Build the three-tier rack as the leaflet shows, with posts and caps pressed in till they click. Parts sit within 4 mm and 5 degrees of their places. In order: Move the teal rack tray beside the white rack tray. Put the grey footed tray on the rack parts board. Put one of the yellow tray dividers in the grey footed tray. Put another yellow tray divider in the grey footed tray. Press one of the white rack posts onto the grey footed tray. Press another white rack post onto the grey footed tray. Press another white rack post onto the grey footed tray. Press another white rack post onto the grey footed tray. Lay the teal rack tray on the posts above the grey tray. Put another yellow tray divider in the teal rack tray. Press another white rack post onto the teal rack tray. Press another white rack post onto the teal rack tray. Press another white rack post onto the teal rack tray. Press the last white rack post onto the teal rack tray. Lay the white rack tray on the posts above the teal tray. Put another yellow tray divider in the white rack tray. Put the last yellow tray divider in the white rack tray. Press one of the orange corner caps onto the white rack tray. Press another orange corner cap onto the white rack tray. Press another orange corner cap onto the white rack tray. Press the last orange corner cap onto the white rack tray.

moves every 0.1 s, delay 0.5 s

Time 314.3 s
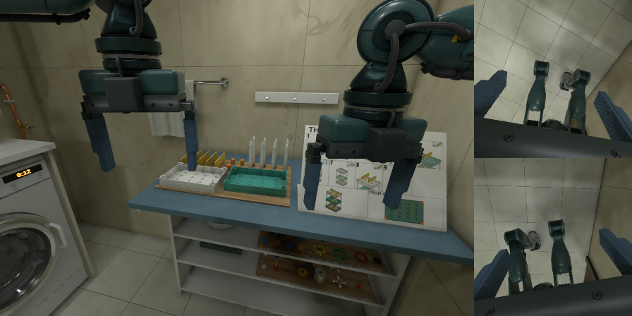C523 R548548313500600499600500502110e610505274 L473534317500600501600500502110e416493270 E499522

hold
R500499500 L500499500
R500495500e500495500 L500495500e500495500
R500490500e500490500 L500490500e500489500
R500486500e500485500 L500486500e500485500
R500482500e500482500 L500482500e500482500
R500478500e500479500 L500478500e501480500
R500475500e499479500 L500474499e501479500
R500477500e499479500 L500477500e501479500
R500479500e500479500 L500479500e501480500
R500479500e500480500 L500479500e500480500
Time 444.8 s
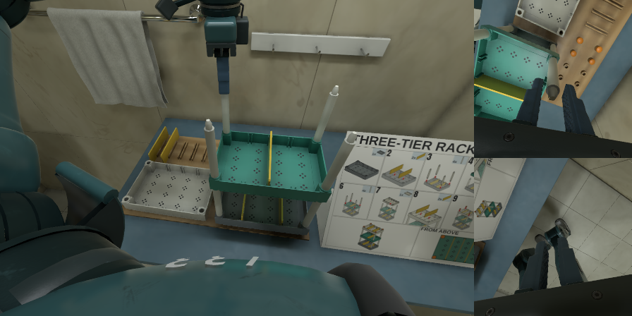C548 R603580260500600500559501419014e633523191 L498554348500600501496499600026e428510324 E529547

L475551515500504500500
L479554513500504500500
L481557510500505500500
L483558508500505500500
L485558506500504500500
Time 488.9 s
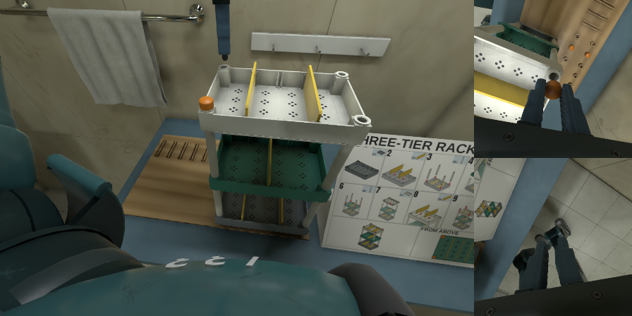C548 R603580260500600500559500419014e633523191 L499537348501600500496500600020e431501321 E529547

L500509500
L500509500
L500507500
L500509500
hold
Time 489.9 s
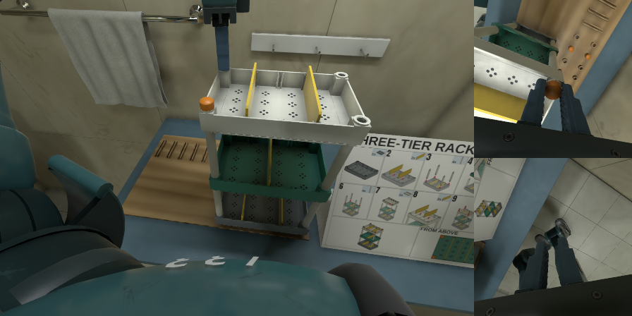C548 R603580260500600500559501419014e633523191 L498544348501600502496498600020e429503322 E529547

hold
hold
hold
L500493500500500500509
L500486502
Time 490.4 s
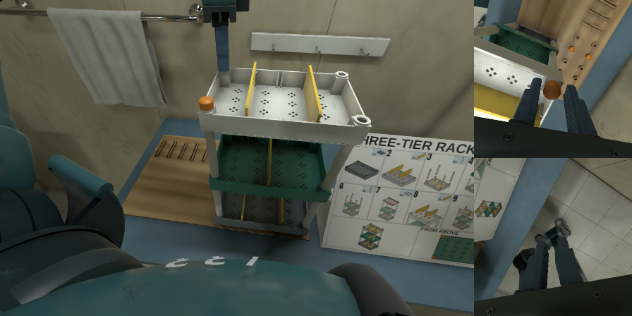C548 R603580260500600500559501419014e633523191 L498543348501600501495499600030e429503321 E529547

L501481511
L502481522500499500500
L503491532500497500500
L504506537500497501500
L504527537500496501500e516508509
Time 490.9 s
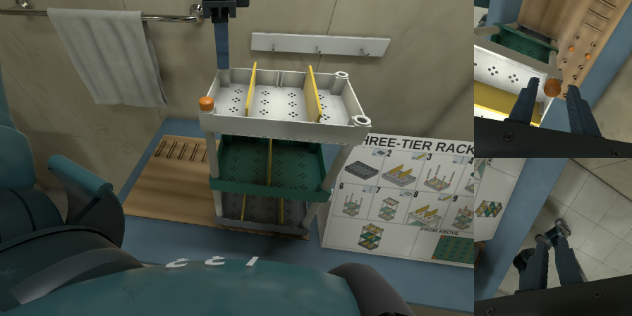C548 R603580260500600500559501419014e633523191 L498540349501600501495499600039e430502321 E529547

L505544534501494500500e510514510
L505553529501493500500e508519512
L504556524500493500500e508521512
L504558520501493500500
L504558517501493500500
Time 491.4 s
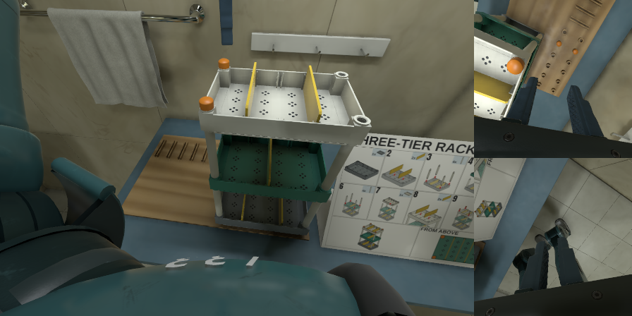C548 R603580260500600500559500419014e633523191 L500540365500600500491500600039e439503325 E529547

L504559514500493500500
L504560513500492500500
L504559512501493500500
L503559510501494500500e512523506
L503558509501494499500
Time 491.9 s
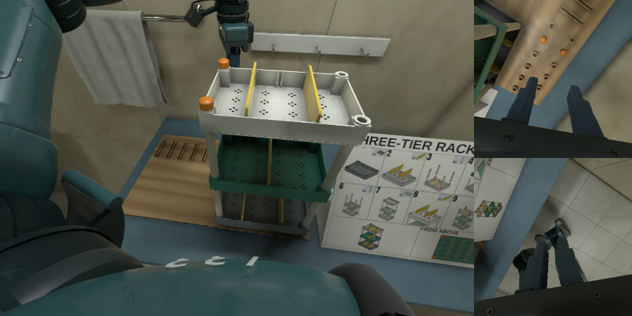C548 R603580260500600500559501419014e633523191 L502571379500600501478499597039e444515331 E529547

L503554508500495499500
L502547506500496500500
L502538505
L501529503
L500521501
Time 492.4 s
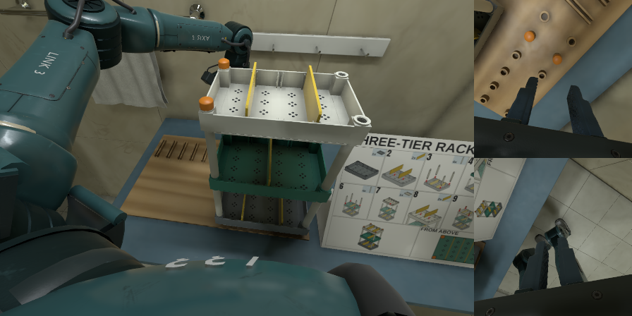C548 R603580260500600500559501419014e633523191 L504604385499600501465499594039e451529336 E529547

L500511501
hold
hold
L497507498
L494515497500499500492
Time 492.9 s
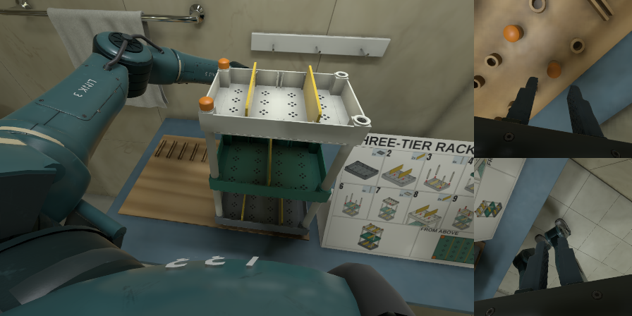C548 R603580260500600500559501419014e633523191 L504623387499600501462499592039e456539336 E529547

L495518498
L497516499
L499510499
L500503500
hold
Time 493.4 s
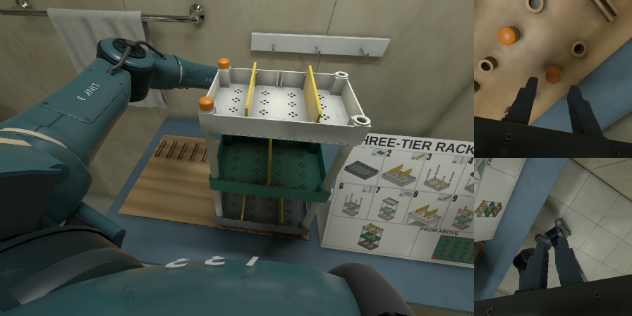C548 R603580260500600500559501419014e633523191 L503627387499600501462499592039e457542337 E529547

L500500500500500500470
hold
hold
hold
hold
hold
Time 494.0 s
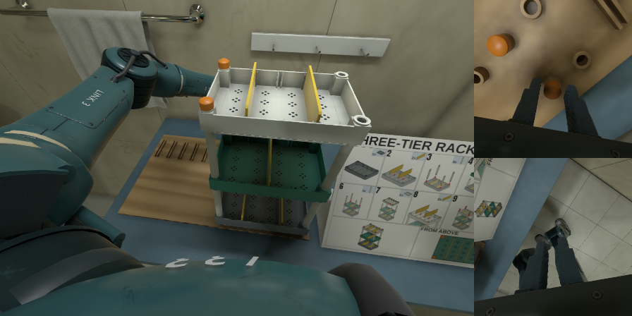C548 R603580260500600500559501419014e633523191 L502632387499600501461499592031e457545336 E529547

L500491500
L500481500
L501468500
L503457498500499500500
L507447496500498500500e494469499
L510443494500497500500
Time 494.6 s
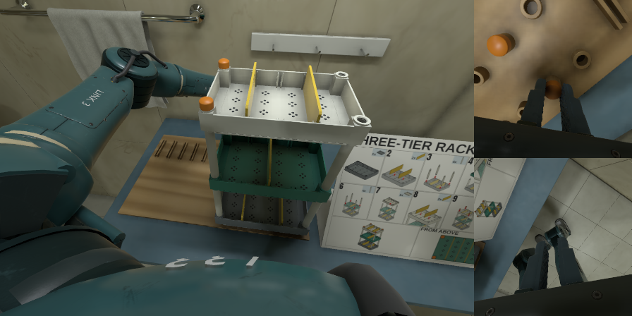C548 R603580260500600500559500419014e633523191 L502631386499600501461499592020e456544336 E529547

L512441492499497500500
L514442490499497500500
L517442488500496501500
L518443487500495501500
L520444485499495500500e511473492
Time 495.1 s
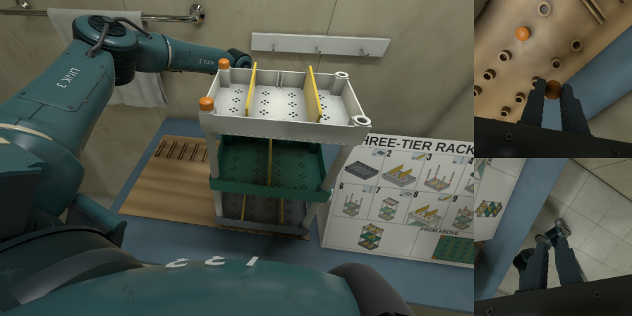C548 R603580260500600500559500419014e633523191 L505609385500600502459498591020e452534336 E529547

L520446483499495500500e513473491
L522446480500495500500e515474490
L522448479500495500500
L523449476500495500500
L524452472500495500500
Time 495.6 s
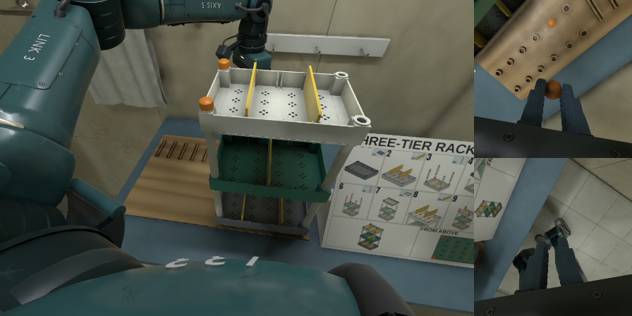C548 R603580260500600500559500419014e633523191 L514577379500600501452499588020e453518334 E529547

L525455467500495500500
L525459462499495500500
L524467456499495500500
L523475450500496500500
L519487445500496500500e504481485
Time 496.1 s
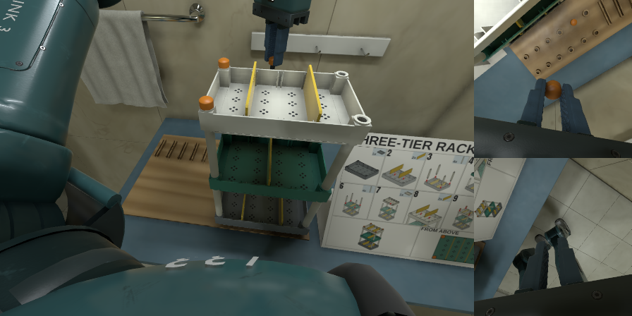C548 R603579260500600500559500419014e633522191 L526547367500600501444499583020e462504328 E529547

L515497443500496500500
L512507444499497500500
L510513446499497500500
L508514453
L506512462499499500500
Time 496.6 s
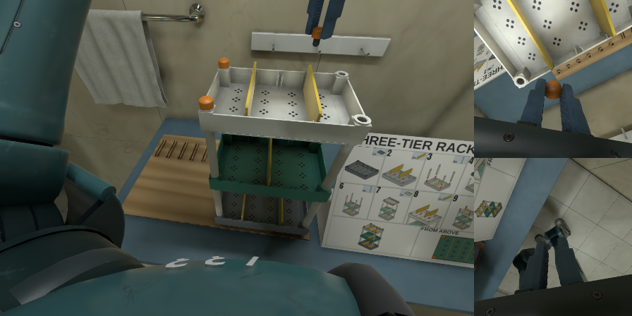C548 R603580260500600500559500419014e633522191 L541528339500600501436499577020e470491318 E529547

L505510472
L504509482
L502506491
hold
L500500500
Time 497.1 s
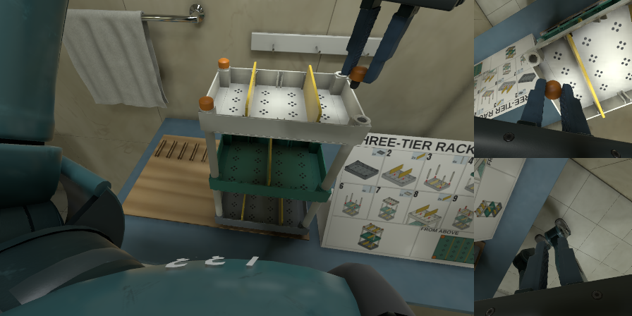C548 R603580260500600500559501419014e633523191 L547534312500600501432499574020e472486314 E529547

hold
hold
L501504500
L502507500501500500500
L502509500
L501508500
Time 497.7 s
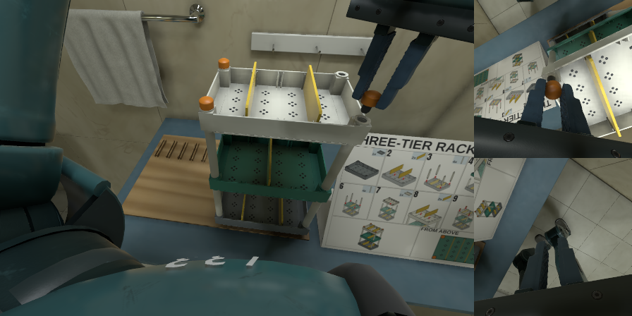C548 R603580260500600500559501419014e633523191 L548536307501600500432500574020e473486313 E529547

L500508500e499499500
L499509501
L500509500
L500508500
L500507500
L500509501
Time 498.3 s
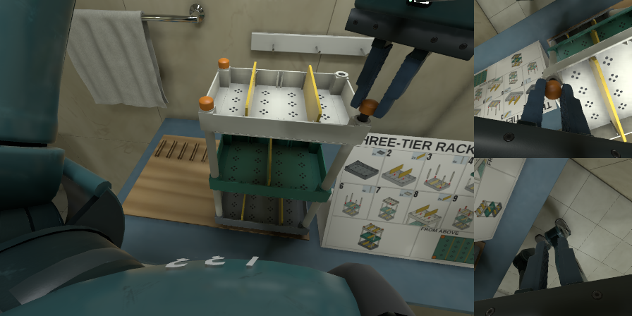C548 R603580260500600500559501419014e633522191 L549540307501600501432499574020e473486314 E529547

hold
hold
L500504501
L500500501500500501510
hold
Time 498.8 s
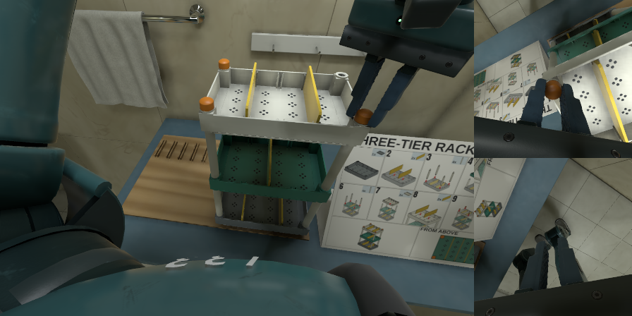C548 R603580260500600500559501419014e634523191 L549543307501600502432500574020e473487314 E529547

L500499500500500500500
hold
hold
L500500500
hold
hold
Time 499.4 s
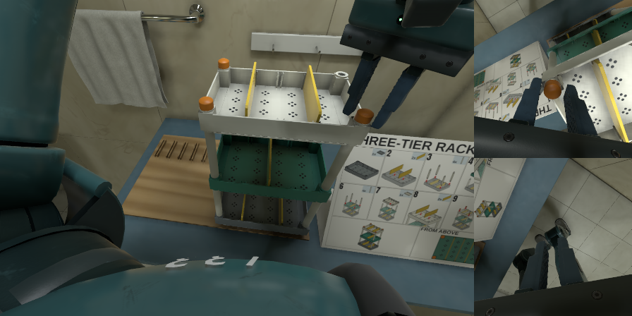C548 R603580260499600500559501419014e633523191 L548543307500600501432499574030e474487314 E529547

L500492501500500500509
L499483505
L497478518500498500500
L495477534499496500500
L491480548499493500500
L488485557499491500500
L485493561499489500500
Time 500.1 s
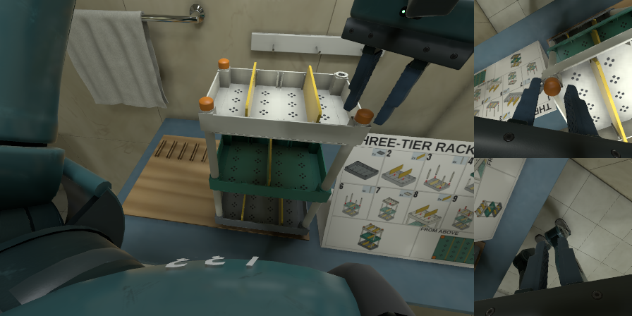C548 R603580260500600500559501419014e633523191 L548541307501600501432499573036e473487314 E529547

L482502559499487501500
L478513557499485501500e494512511
L476524550499485501500e490514512
L473536543499484501500e485518514
L473544534498484500500e480519514
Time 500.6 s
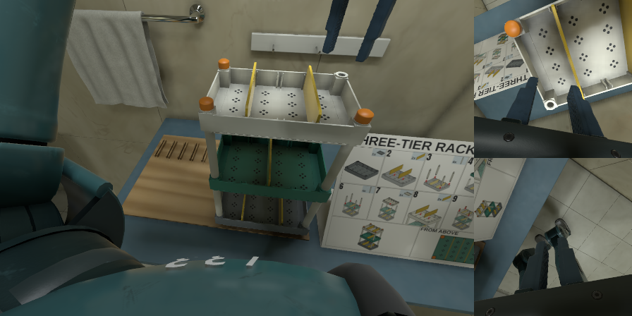C548 R603580260500600500559501419014e633523191 L543530331501600499424501565039e471488316 E529547

L473549525498484500500
L474552519499483501500
L475555516499483501500
L476556513498484501500
L476558510498484501500
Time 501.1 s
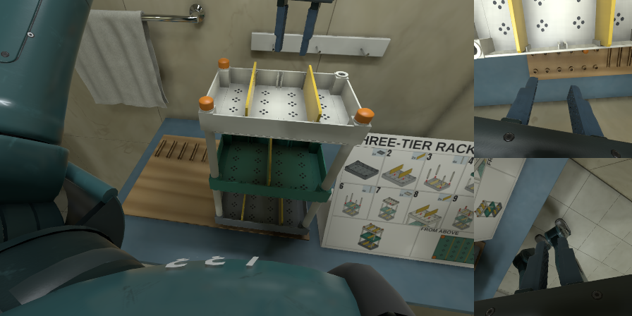C548 R603580260500600500559501419014e633523191 L528545360500600495407502537039e464499325 E529547

L477557509499485500500e481529510
L478558507499486500500
L479558506499487500500
L481558505499488501500e490532506
L484556503499490500500e492532505
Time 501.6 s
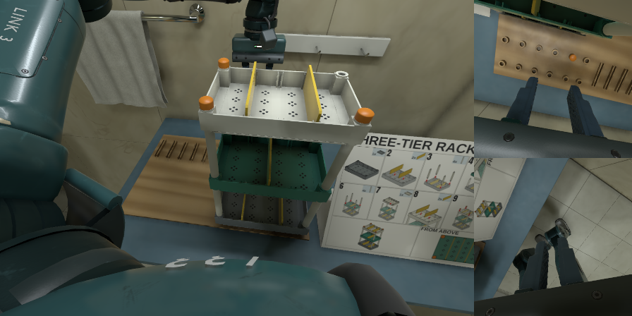C548 R603579260500600500559501419014e633522191 L514576369500600492400501506039e452511331 E529547

L487548501499493500500
L491540498500496500500
L495530496
L498521495500500500500
L500511497
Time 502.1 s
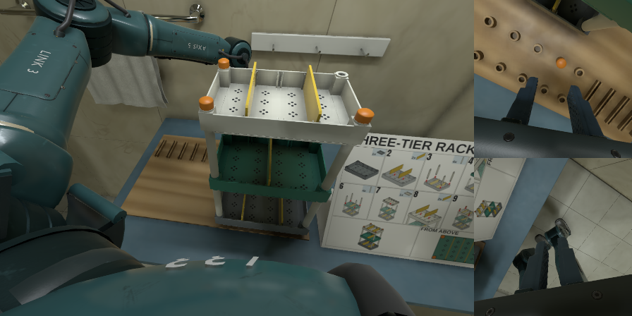C548 R603580260500600500559501419014e633523191 L502609372502599490402500482039e445528335 E529547

L500503499
hold
hold
L501507497
L502515495500500500492
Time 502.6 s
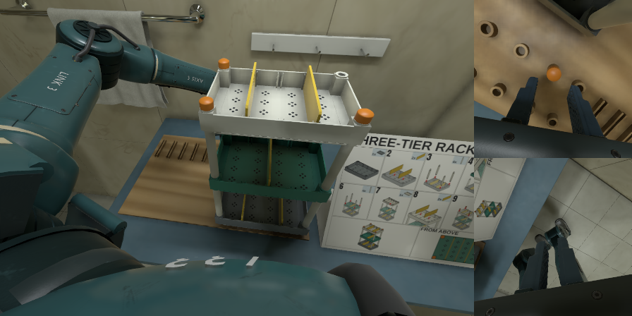C548 R603580260500600500559501419014e633523191 L500624370502599489402500478039e445535335 E529547

L501518495
L500516497
L500510498
hold
L501500500
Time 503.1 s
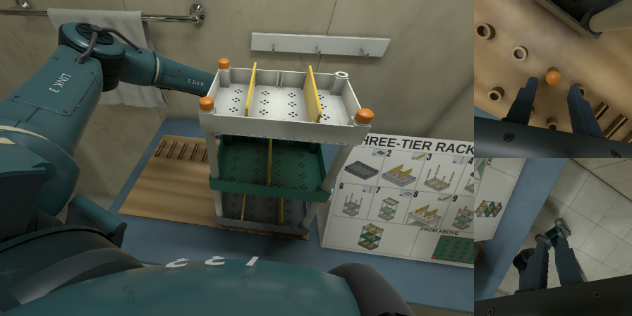C548 R603580260500600500559501419014e633523191 L500627369502599489402500479038e446536335 E529547

L501500500500500500470
L500500500
hold
hold
hold
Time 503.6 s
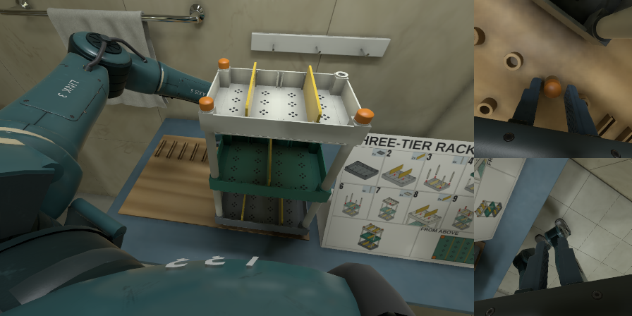C548 R603580260500600500559501419014e633523191 L500632368502599490402500479031e447539336 E529547

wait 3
L500492500
L500484501
L503478504
L506473508
L510461512
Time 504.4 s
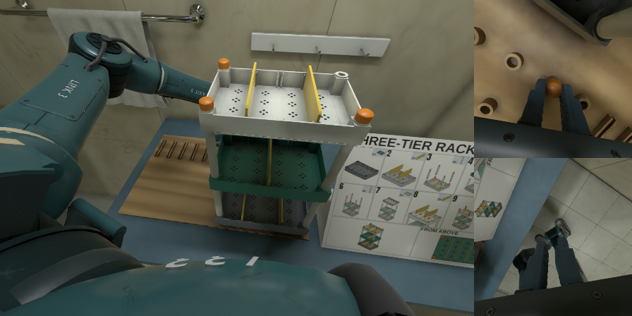C548 R603580260500600500559501419014e633523191 L500632368502599490402500479019e447539336 E529547

L513451513
L517446512
L519444510
L520445506e517476497
L522445504e519476495
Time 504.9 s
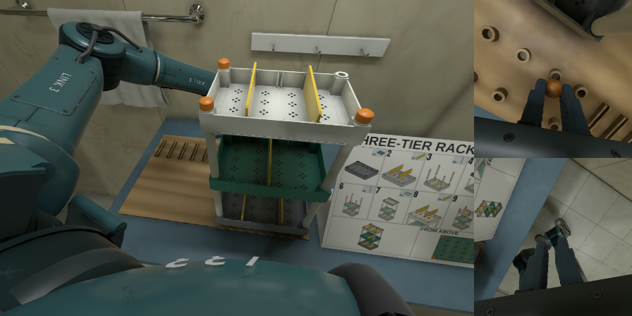C548 R603580260500600500559500419014e633523191 L501623370502599490402500478019e446535335 E529547

L524444500e522477495
L525445496
L526446492
L528447488
L529449484
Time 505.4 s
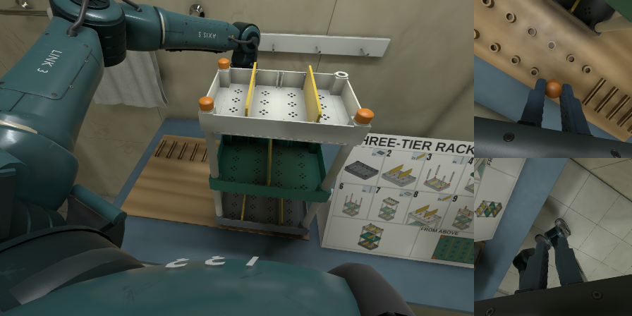C548 R603580260500600500559500419014e633523191 L511593376502599489402500478019e453523335 E529547

L530452480500501499500
L531456475
L531460470500500500500
L532467465
L530474462
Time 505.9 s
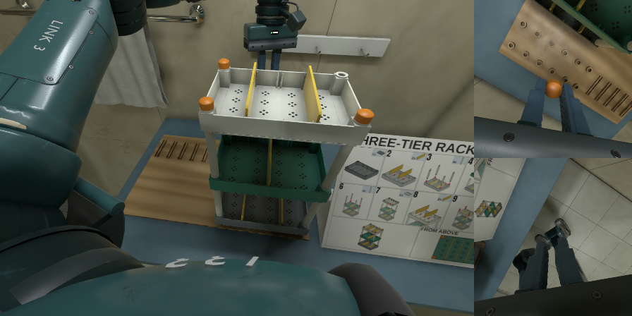C548 R603580260500600500559500419014e633523191 L527559372503599489402500478019e469509330 E529547

L525484464
L520493468
L514501475
L508506483e500495497
L504505492
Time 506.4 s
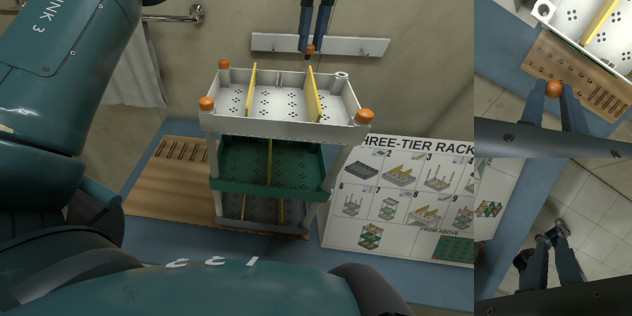C548 R603580260500600500559500419014e633523191 L543539358503599490402501478019e480502323 E529547

hold
L500500500
hold
L500501500
L499504500
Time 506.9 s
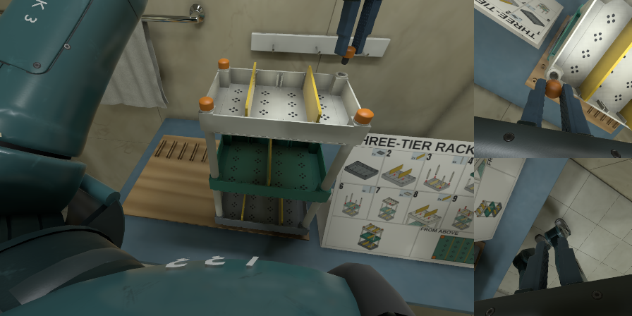C548 R603580260500600500559500419014e633523191 L553536342503599490402501479019e483497319 E529547

L497508500500500501500
L498509501
L499509501
L500509500
L500508500
L500509500
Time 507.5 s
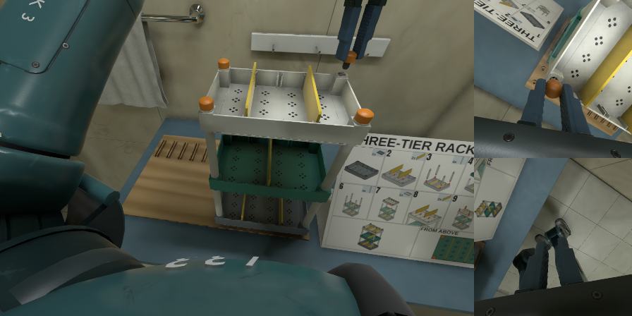C548 R603580260500600500559501419014e633523191 L553537341503599490402501479019e483497319 E529547

L500509500
L500507500
L500508500
hold
hold
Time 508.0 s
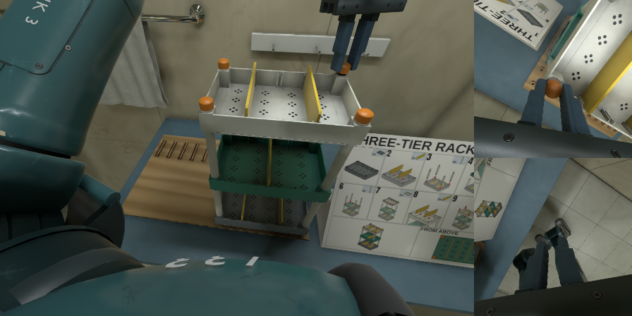C548 R603580260500600500559501419014e633523191 L552543341503599489402500479019e481499321 E529547

L500504501
L499500501500500501510
L500500500
hold
L500499500
hold
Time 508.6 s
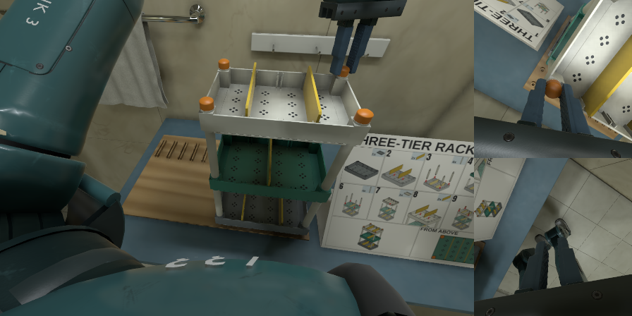C548 R603580260500600500559501419014e633523191 L553543342503599490402501478019e481499321 E529547

hold
hold
L500492500500500500531
L500483500
L500478499
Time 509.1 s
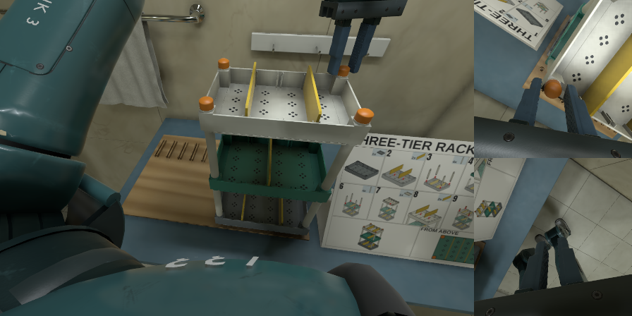C548 R603580260500600500559501419014e633523191 L552543341502599490402500478029e481499321 E529547

L500477500
L496481501
L490488502500501500500
L476491506500505500500
L461492510500510500500
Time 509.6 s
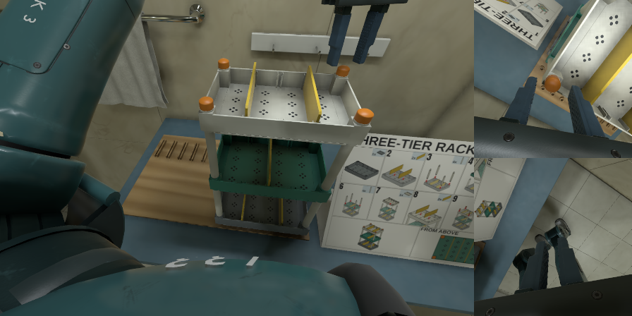C548 R603580260500600500559501419014e633523191 L552538341503599490402500478045e482498320 E529547

L450492513500516499500
L443493515500521500500
L442493515500523500500
L442493515500525500500e456498499
L442493515500526500500e460493492
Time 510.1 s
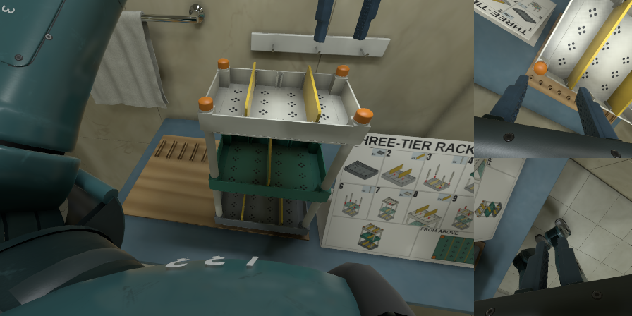C548 R603580260499600500559501419014e633523191 L544530343502599490401500484060e479495319 E529547

L442493514500526501500e462495491
L443495514500524501500e463501494
L445496514500521500500e465501492
L452497512500516500500e472502492
L462497509500511500500e479504494
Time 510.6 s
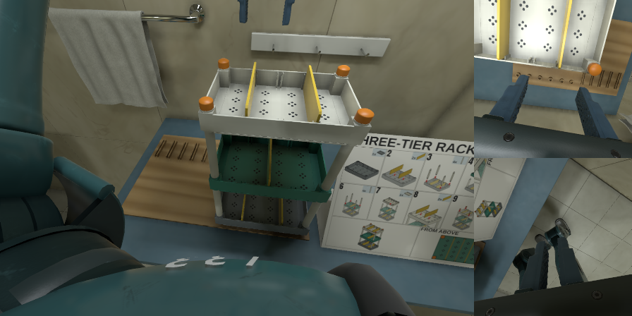C548 R603580260499600500559501419014e633523191 L513526351498599490403501526060e454495322 E529547

L472498507
L480499505500502501500
L489499503
hold
hold
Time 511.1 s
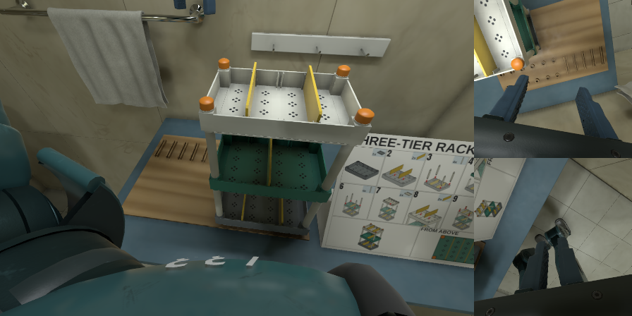C548 R603580260500600500559501419014e634522191 L484523358495599491420501561060e434494318 E529547

hold
hold
hold
hold
hold
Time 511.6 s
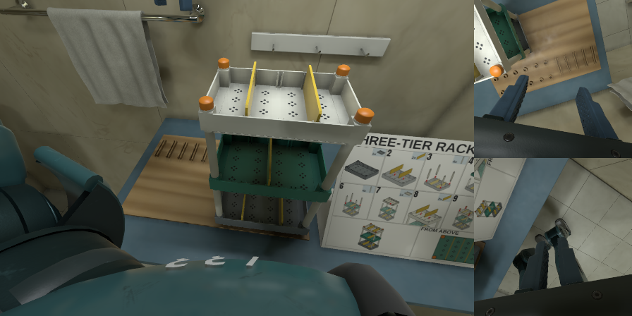C548 R603580260500600500559501419014e633522191 L476523359494599491423500563060e429496316 E529547

hold
hold
hold
hold
hold
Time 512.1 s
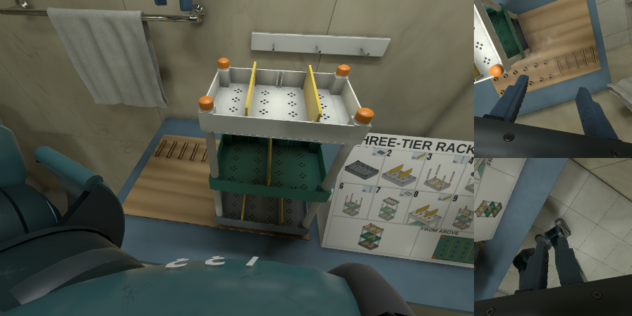C548 R603580260500600500559501419014e633522191 L476523359493599491423500563060e429496316 E529547

hold
hold
hold
hold
hold
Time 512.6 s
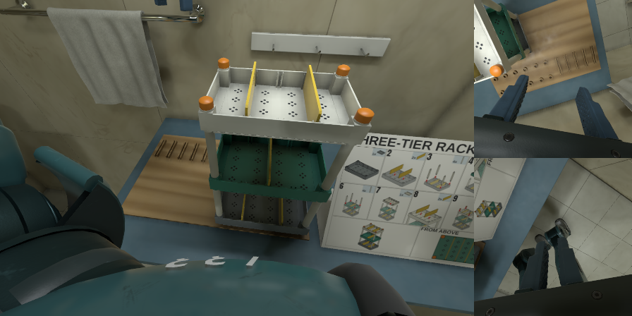C548 R603580260500600500559501419014e633522191 L476523359493599491423500563060e429496316 E529547

done
